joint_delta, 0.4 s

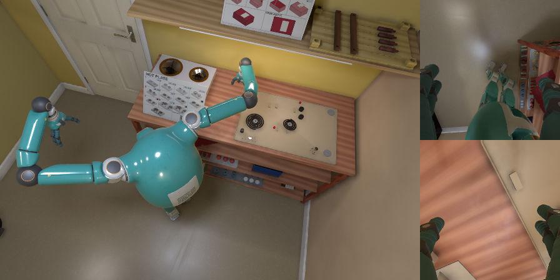R joints 109 134 -115 82 -78 83 -43, 155 -728 989, -1 0 -100, -99 -17 1, 123, tips 0 -71 145, 12 69 146, -12 69 146. L joints 113 91 -70 108 -60 109 -14, 356 318 1199, 0 0 -100, 47 -88 0, 126, tips 0 75 145, 12 -74 147, -12 -74 147. Torso joints 481. Base. Camera -556 147 2313, 35 -31 -89, -61 -79 3

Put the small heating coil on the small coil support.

R500497498496502502499499t500500500i500500500m500500500 L500500500500500500500500 B473484474
